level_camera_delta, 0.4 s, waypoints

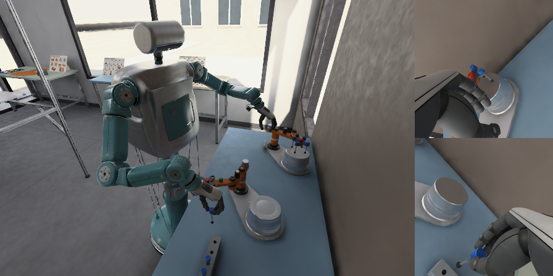R 1 624 500, 1 100 -1, 98 -1 -22, 12, tips 15 31 124, 21 58 125, 4 57 125. L 339 599 1058, 0 100 0, -93 0 37, 31, tips 15 -24 124, 22 -70 126, 4 -70 125. Base. Camera 852, -1 53 85, 100 3 0

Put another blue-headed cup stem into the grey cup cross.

R507437574499482500488t501513496i499492497m501496498 L500500500500500500499t500500500i500500500m500500500 B500501500
